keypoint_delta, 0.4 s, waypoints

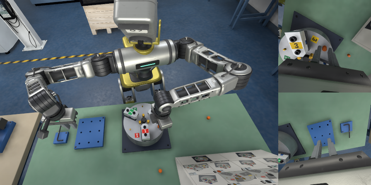R -334 576 243, 0 100 0, -100 0 -6, 20. L 61 638 267, 0 100 -1, 32 0 -95, 23. Base. Camera 757, -5 81 58, 100 6 0

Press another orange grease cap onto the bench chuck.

R500500500 L645508541503500496499499506 B500500500
